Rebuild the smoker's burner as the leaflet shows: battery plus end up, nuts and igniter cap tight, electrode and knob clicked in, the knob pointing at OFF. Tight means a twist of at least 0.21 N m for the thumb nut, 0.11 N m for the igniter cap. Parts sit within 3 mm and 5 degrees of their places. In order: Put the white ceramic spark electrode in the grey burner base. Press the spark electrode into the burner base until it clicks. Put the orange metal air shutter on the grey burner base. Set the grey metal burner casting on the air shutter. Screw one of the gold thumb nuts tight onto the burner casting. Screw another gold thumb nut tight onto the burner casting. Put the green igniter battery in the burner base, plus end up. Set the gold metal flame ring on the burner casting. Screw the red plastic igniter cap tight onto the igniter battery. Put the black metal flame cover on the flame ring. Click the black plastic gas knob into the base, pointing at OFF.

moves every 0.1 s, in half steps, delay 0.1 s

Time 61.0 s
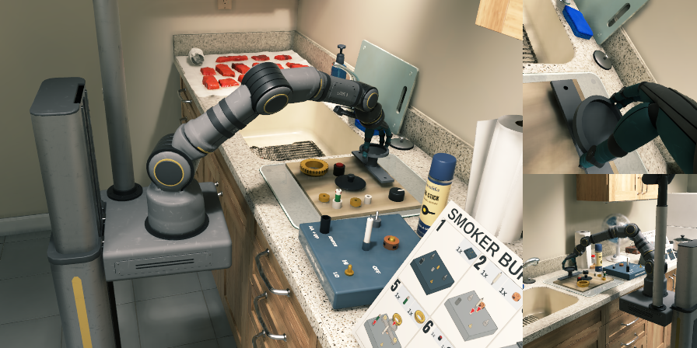C528 R582650574503600502573497568074t513495604i520582605m505582605e503585506

hold
Rt500535500i499479501m500481499
hold
hold
hold
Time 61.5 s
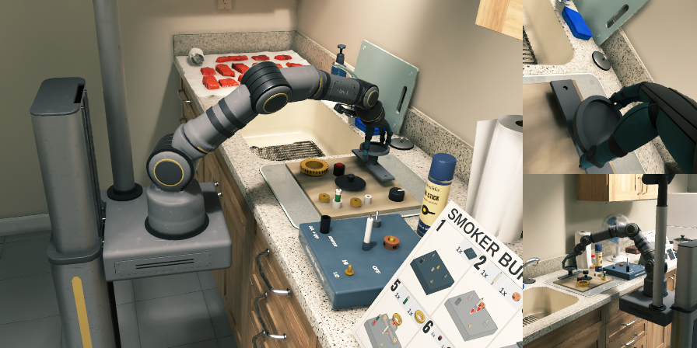C528 R582649574503600502573497568074t512495604i521582605m505582605e503585506

hold
R497492497
hold
hold
hold
R496488487
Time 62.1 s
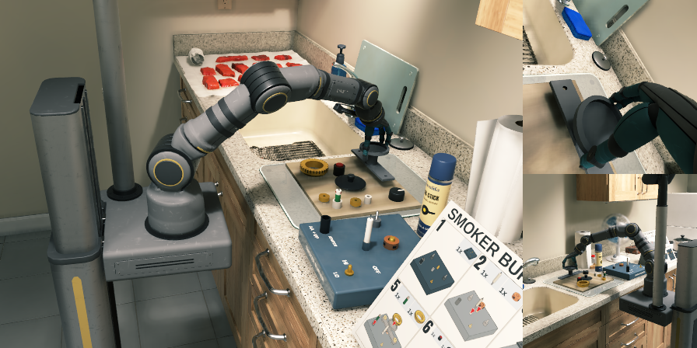C528 R582649574503600502573497568074t512495604i521582605m505582606e503585505

R493484473
R489476455t502534500i497479501m500481498
R486472446
R484468434
R482466428500502500500
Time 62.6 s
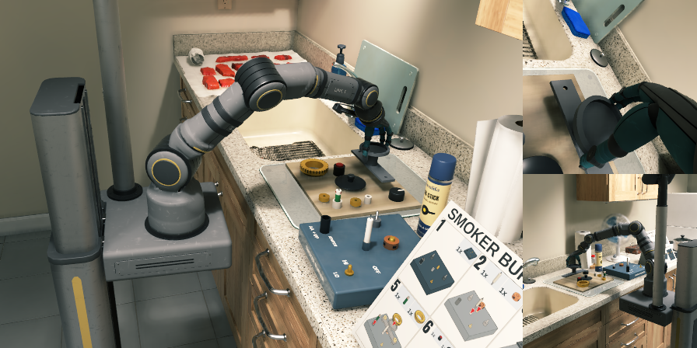C528 R580646566503600502573496568074t512495604i520582605m505582606e500582501

R481464424
R481464424
R483464424501502502500
R482464422e462484456
R482464422
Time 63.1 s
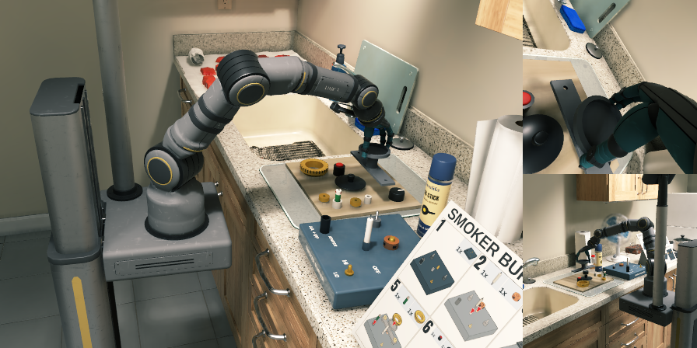C528 R576639550503600502574496567075t512495604i520582605m505582606e491576492

R480466422
R480470422500502500500
R482474422
R483482419
R485488418
